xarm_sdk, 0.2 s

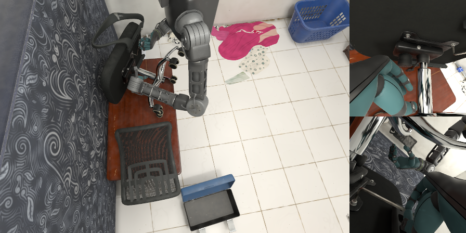R 261 -102 775, 99 -7 14, 6 100 7, 0, tips 17 38 107, 19 51 109, 7 45 63, -10 43 56. L 288 93 697, -69 -38 -62, -73 42 55, 22, tips 15 -28 124, 21 -66 126, 4 -66 125, -12 -66 122. Base. Camera 322 795 1839, -12 -32 -94, -95 32 1
right.set_servo_cartesian([260.6, -101.6, 774.5, 26.4, 81.0, 22.5])
right.set_gripper_position(0)
right.move_thumb(17.4, 38.1, 106.5)
right.move_index(19.4, 51.2, 108.6)
right.move_middle(6.6, 45.2, 62.9)
right.move_ring(-9.9, 43.3, 55.6)
left.set_servo_cartesian([287.6, 93.4, 696.5, 138.7, -34.2, -93.7])
left.set_gripper_position(198)
left.move_thumb(15.2, -28.5, 124.3)
left.move_index(21.0, -65.6, 125.7)
left.move_middle(4.1, -66.0, 125.2)
left.move_ring(-12.4, -66.2, 121.7)
base.move(0.0, 0.0, 0.0)

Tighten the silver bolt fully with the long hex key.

right.set_servo_cartesian([257.7, -108.5, 773.8, 35.9, 76.4, 32.0])
right.move_thumb(20.4, 56.3, 92.1)
right.move_index(22.0, 36.3, 98.9)
right.move_middle(6.6, 45.2, 63.8)
left.set_servo_cartesian([287.9, 93.4, 696.7, 138.7, -34.2, -93.7])
left.set_gripper_position(197)
left.move_thumb(15.2, -28.2, 124.4)
left.move_index(20.9, -65.6, 125.8)
left.move_middle(4.1, -65.7, 124.4)
left.move_ring(-12.5, -65.6, 121.7)
base.move(0.0, -0.1, 0.0)
